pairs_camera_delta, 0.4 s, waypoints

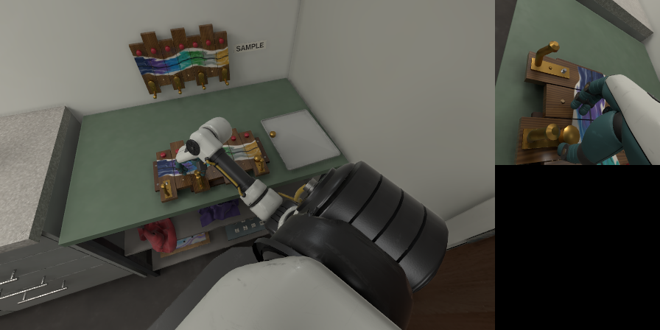R -193 24 760, 0 59 81, -99 -11 9, 49, tips 16 12 125, 24 76 125, 6 75 125, -10 40 66, -21 39 59. Base. Head -48 54. Camera 685, 0 -59 -81

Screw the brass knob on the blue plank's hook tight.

position x=-14 y=+15 z=-11 rotation rx=+0.1 ry=-12.4 rz=-16.4 grip=-12 thumb thumb_x=-2 thumb_y=+11 thumb_z=-1 index index_x=+0 index_y=+0 index_z=+0 middle middle_x=+0 middle_y=+1 middle_z=+0 ring ring_x=+0 ring_y=+0 ring_z=-1 little little_x=+0 little_y=+0 little_z=+0 | base forward=+0 left=+0 turn_left=+0.0
